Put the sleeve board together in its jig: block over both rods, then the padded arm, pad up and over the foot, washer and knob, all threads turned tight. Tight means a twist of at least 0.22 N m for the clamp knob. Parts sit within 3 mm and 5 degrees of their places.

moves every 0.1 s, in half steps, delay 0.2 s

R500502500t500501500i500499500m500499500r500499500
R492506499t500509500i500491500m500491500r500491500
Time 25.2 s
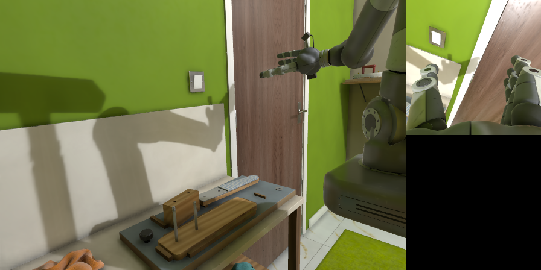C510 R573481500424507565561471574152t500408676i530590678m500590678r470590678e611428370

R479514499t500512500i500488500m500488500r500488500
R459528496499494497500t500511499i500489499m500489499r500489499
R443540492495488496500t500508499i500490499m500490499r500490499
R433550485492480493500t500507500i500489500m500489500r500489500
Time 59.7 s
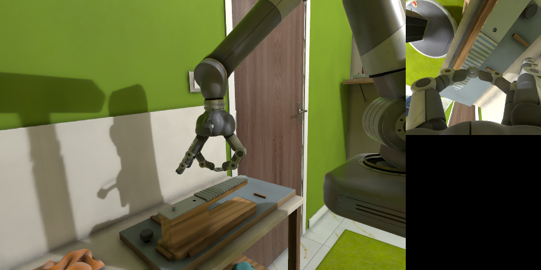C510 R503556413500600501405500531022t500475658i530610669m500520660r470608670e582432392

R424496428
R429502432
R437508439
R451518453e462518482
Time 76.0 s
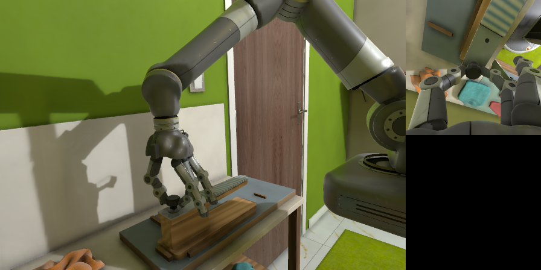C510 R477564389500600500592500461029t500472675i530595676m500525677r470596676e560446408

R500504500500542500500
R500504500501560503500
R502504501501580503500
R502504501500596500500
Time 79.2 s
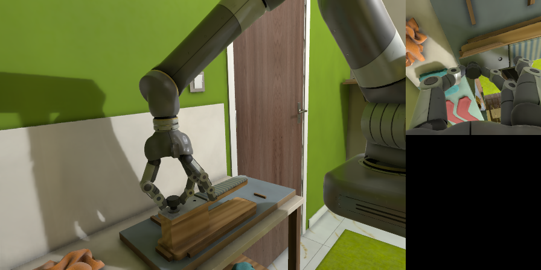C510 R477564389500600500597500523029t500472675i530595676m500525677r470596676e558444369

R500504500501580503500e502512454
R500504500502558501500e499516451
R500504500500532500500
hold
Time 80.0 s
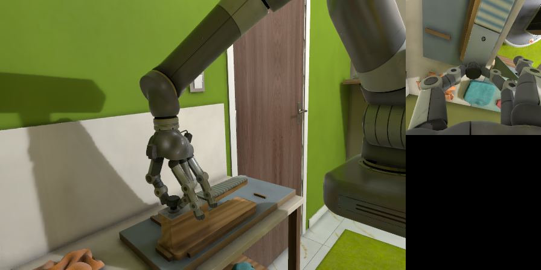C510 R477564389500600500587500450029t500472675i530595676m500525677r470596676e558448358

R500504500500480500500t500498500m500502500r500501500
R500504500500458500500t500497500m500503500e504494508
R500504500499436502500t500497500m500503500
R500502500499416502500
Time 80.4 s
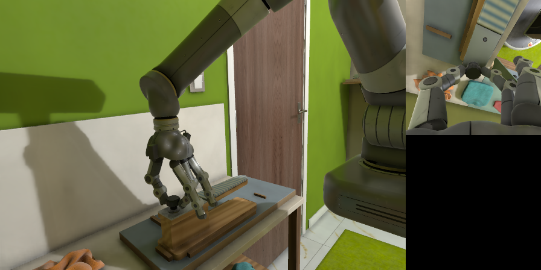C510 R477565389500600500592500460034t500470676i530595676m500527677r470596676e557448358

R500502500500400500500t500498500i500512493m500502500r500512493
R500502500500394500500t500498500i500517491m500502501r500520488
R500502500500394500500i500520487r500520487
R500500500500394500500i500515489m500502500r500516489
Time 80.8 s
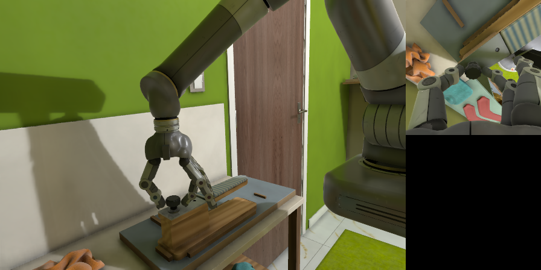C510 R477565388500600500596500526039t500467676i530601673m500530677r470602673e558445365

R500500500500394500500i500511491m500501500r500510492
R502502501498394499500i500509493r500507494
R502502501498396499500
R499502502500396500500r500505496
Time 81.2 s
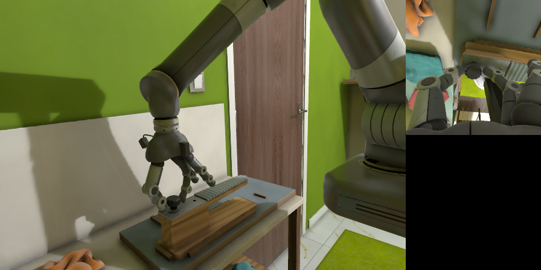C510 R477565388500600500547500588042t500466676i530620660m500532678r470621660e559443373

R500502500500394500500
R500502500500394500500r500503497
R499502502500394500500
R500502500500394500500
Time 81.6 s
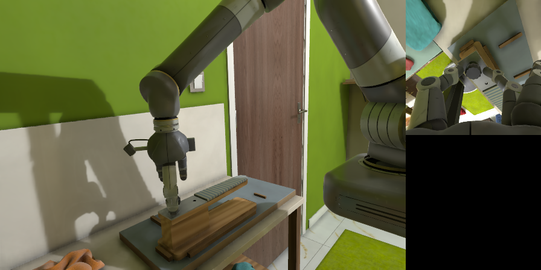C510 R477565389500600500459500591043t500466676i530624657m500532678r470624657e559442379

R500502500500394500500
R500502500500396500500e504498518
R500502500498396499500
R501502498500394500500
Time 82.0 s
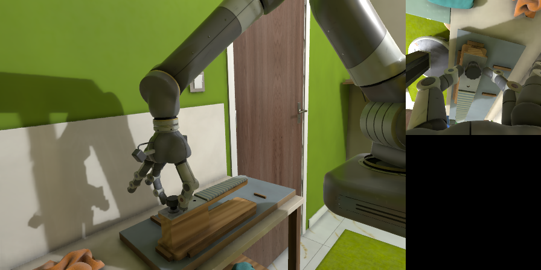C510 R477565389500600500409500542043t500466676i530624657m500532678r470625657e559442384

R502502501500394500500
R503502499500394500500
R501502498500396500500
R500504500501394498500
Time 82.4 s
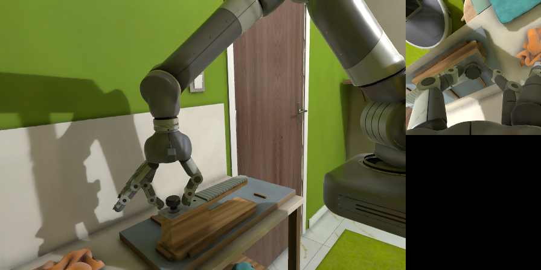C510 R477565388500600500411500454043t500466676i530624657m500532678r470625657e560442390

R500502500501394498500
R500502500500394500500
R502502501500394500500
R502502501500394500500e505500517
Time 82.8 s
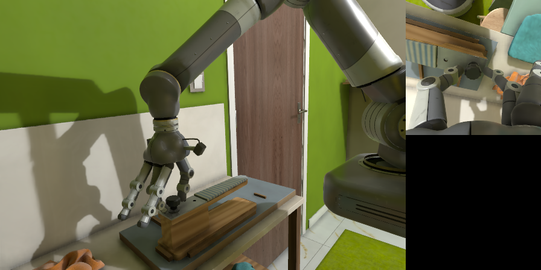C510 R477565388500600500463500407043t500466676i530624657m500532678r470625657e560443395

R500502500500396500500
R502502501500394500500
R502502501500398500500
R502502501500412500500
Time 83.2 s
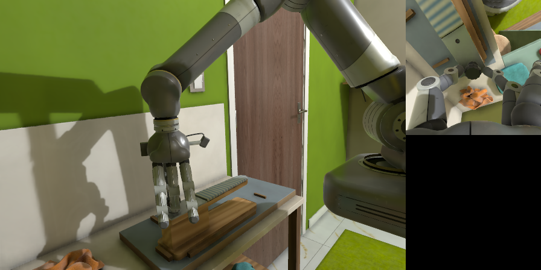C510 R477565388500600500542500409043t500466676i530624657m500532678r470625657e560443400

R500502500500432500500
R500502500500462500500
hold
hold
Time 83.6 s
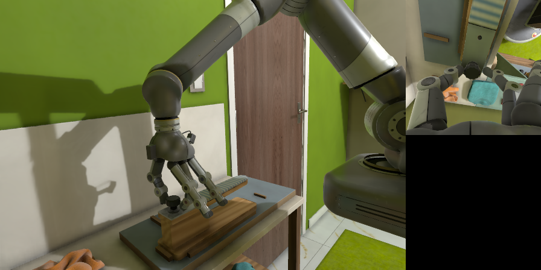C510 R478565388500600500587500451043t500466676i530624657m500532678r470625657e560444404

R500502500500504500500t500504500m500496500
R500502500500506500500t500505500m500495500
R500502500500508500500t500505500m500495500
R500502500500512500500t500499500m500495500
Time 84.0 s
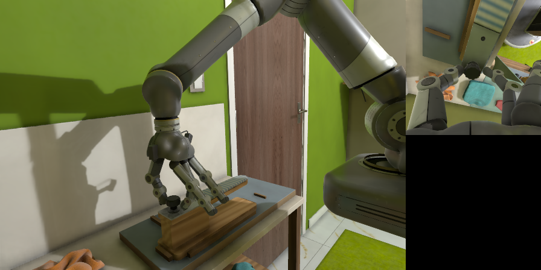C510 R478565388500600500586500450039t500467676i530624657m500530678r470625657e560444403

R502502501498522499500t500501500m500499500
R502502501498532499500t500507498i500499501m500491497r500498502
R500502500500550500500t500516495i500495504m500479492r500493506
R501502498500570500500t500524491i500492506m500468485r500493506
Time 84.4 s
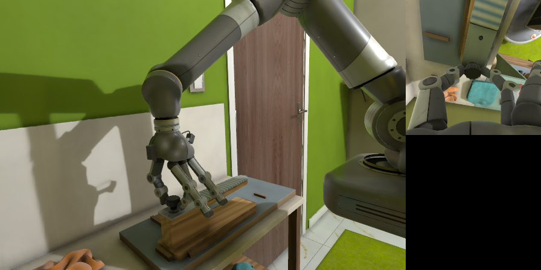C510 R478565388500600500577500436033t500469676i530624657m500525678r470624657e560444403

R501502498500588500500i500493506m500469486r500492506
R500500500500600500500t500523492i500492506m500469487r500492506
R500500500500604500500i500492506r500492506
R500500500500604500500i500492506m500468486r500492505
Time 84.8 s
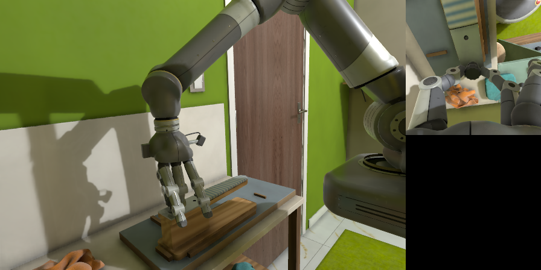C510 R477565388500600500533500406029t500471675i530617663m500524677r470616664e560443399

R500500500500604500500i500492505r500492505
R500500500500606500500r500492505
R500500500500604500500i500497502r500492505
R500500500500604500500i500496502r500493504
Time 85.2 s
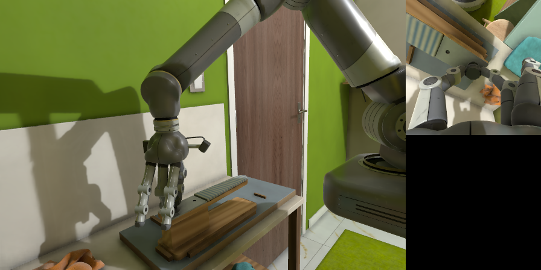C510 R477565388500600500455500411029t500472675i530607671m500524677r470606670e560443394

R500500500501604498500
R502500501501604498500
R502500501500604500500i500497501r500498501
R502500501502604501500i500496502
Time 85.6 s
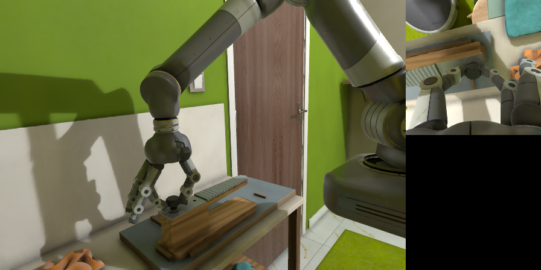C510 R477565388500600500405500470029t500472675i530602673m500524677r470599675e559442389

R502500501500606500500
R502500501500600500500i500496502r500499500
R502500501500574500500
R502500501500548500500r500498500
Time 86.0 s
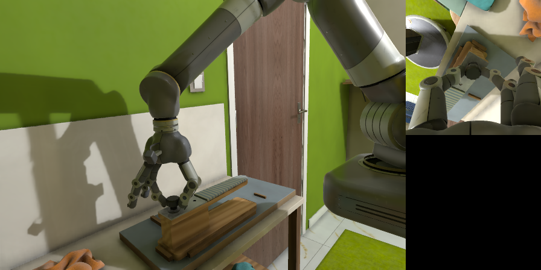C510 R477565388500600500412500547029t500472675i530598675m500524677r470598675e559442384

R502500501500538500500
R502500501500534500500
R502500501500534500500
R502500501500534500500
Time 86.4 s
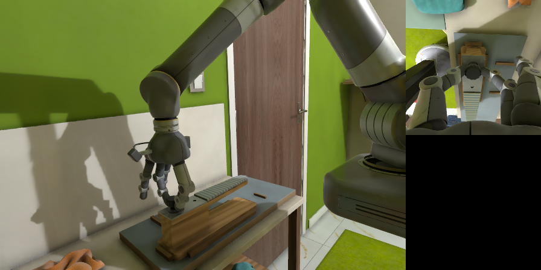C510 R477565389500600500436500577029t500472675i530596676m500524677r470595676e559442382

R502500501500534500500
R502500501498534499500
R502500501498534499500
R502500501500534500500e504498484
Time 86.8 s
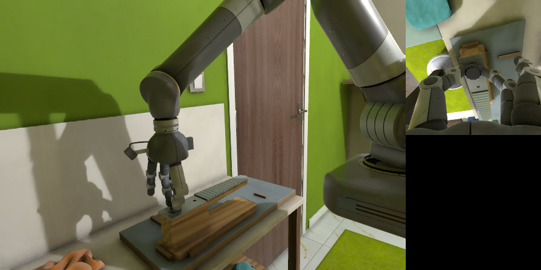C510 R477565389500600500459500591029t500472675i530596676m500524677r470595676e559443380

R502500501500534500500
R502500501500538500500
R504500501500564500500
R504500499500590500500i500499500m500469487r500499501
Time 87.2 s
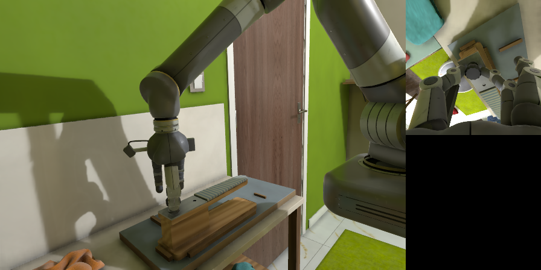C510 R477565389500600500484500599029t500472675i530596676m500524677r470595676e559443377

R503500499500604500500
R502500501500606500500
R502500501500604500500
R503500499500604500500
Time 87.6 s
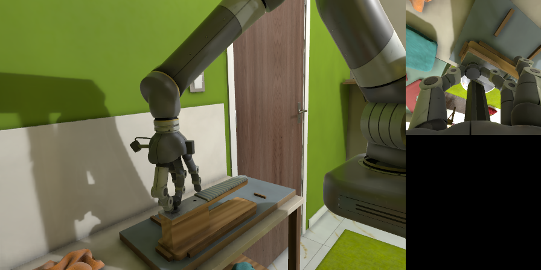C510 R477565389500600500559500581029t500472675i530595676m500524677r470595676e559444372

R503500499500604500500
R501500498500604500500
R501500498500604500500
R501500498500600500500
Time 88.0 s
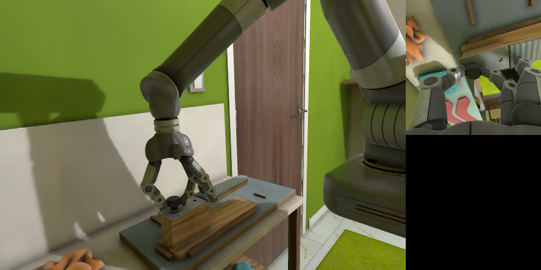C510 R478565389500600500597500524029t500472675i530595676m500524677r470594677e558445365

R501502498500582500500e502512458
R500500500500560500500e500516453
R500500500502530501500
R500500500502508501500
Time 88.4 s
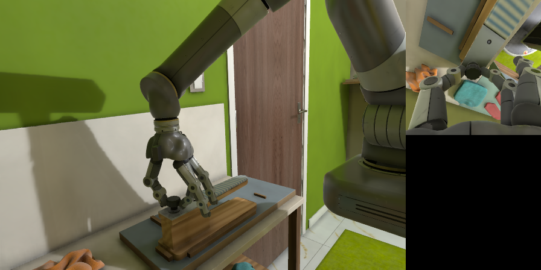C510 R478565388500600500590500457029t500472675i530595676m500524677r470594677e557449356

Rt500521492m500469487
hold
hold
hold
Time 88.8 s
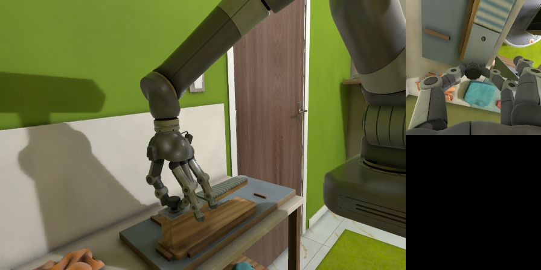C510 R478565388500600500587500450029t500472675i530595676m500524677r470594677e557449355

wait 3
Rt500511497m500484495e505500493
R500498500499496502500t500499500m500499500
R501498498500490500500t500498500m500501500e505500491
R500500500500482500500t500498500m500502500e503502492
R500502500500460500500t500497500m500503500
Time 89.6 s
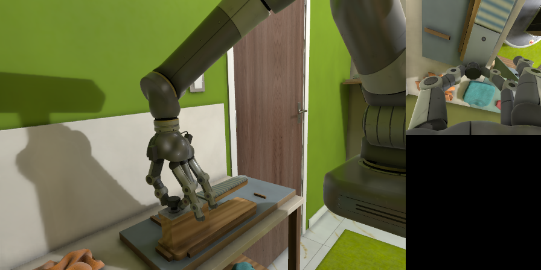C510 R478565388500600500588500452032t500470676i530595676m500526678r470594677e557450353

R502502501500436500500t500497500m500503500
R501502503500416500500
R499502502500402500500i500514493m500503500r500514493
R499502502500396500500t500499500i500520489r500517491
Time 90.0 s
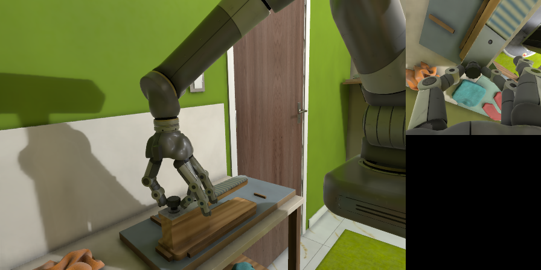C510 R478565388500600500599500487038t500467676i530595676m500529678r470594677e558448358

R501502503500394500500i500519488m500502500r500521487
R500502500498394499500i500514490r500515490
R500502500498394499500i500511491r500513490
R499502502500394500500i500508493
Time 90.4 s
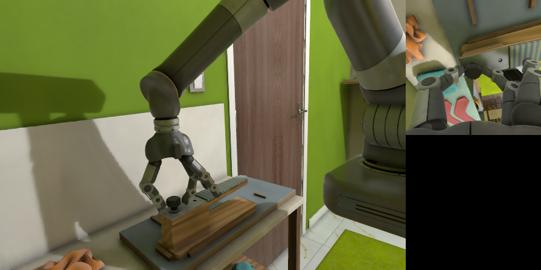C510 R478565389500600500578500562042t500466676i530614665m500531678r470614666e558445367

R500502500500394500500i500505496r500505496
R500500500500396500500
R500502500500394500500
R500502500498394499500r500502498
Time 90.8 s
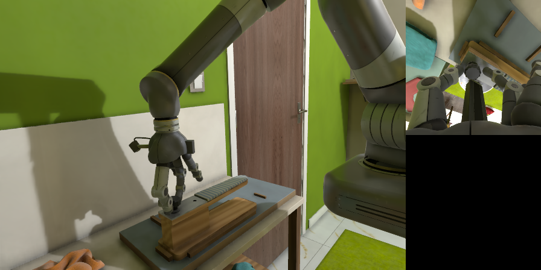C510 R477565389500600501508499600042t500466676i530625657m500532678r470623658e559443374

R498502499498394499500
R498502499500396500500e503494520
R500502500500396500500
R501502498500394500500
